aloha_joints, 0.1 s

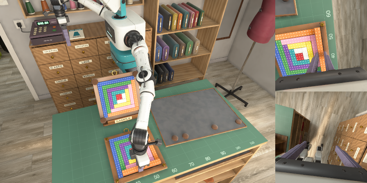R joints 125 30 -99 95 -59 96 -116, 424 -116 343, 0 0 -100, 0 -100 0, 128. L joints 70 76 -94 23 -70 77 -61, 290 789 44, 0 0 -100, 11 99 0, 23. Torso joints 394. Base. Camera 474 1168 939, -31 -67 -68, -91 42 0
[1.223, 1.328, -1.639, 0.405, -1.226, 1.339, -1.068, 0.18, 2.187, 0.517, -1.727, 1.651, -1.028, 1.682, -2.016, 1.00, 0.394, 0.000, 0.000, 0.000]

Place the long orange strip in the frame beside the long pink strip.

[1.202, 1.318, -1.636, 0.389, -1.208, 1.331, -1.078, 0.00, 2.186, 0.517, -1.728, 1.651, -1.029, 1.683, -2.017, 1.00, 0.394, 0.000, 0.000, 0.000]
